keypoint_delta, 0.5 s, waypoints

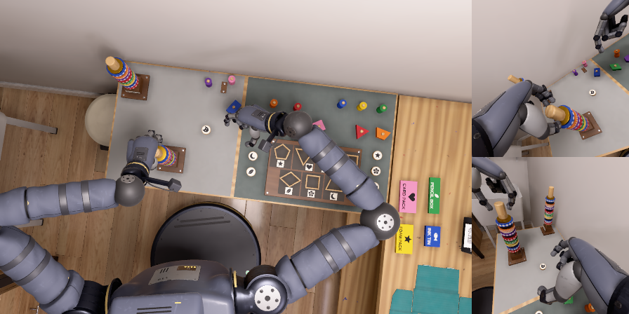R 6 1204 153, -36 87 -35, -70 0 72, 45, tips 14 5 121, 15 89 123, 7 43 74, -10 40 66, -21 39 59. L -222 1157 94, 0 100 0, -7 0 -100, 38, tips 15 -21 124, 24 -74 125, 6 -73 125, -10 -40 66, -21 -39 60. Base. Camera 1458, 0 100 7, 100 0 0

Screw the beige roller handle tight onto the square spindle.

R500500500t500500500m500500500r500500500l500500500 L501500501543500522455500477t500501500i500501500m500500500r500500500l500500500 B500500500
